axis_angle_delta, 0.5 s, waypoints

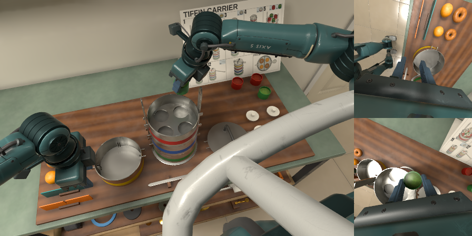R 550 -64 253, 27 15 -95, 50 -86 1, 44. L 397 247 195, 0 -1 -100, 99 -12 0, 36. Base. Camera 129 99 748, 52 -18 -83, -35 -94 -2

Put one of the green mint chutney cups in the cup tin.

right position: -2.6 7.5 -1.2; rotation: -0.01 0.01 1.00 8.1; gripper: 3.6
left position: 0.0 0.0 0.0
base: 0.0 0.0 0.0
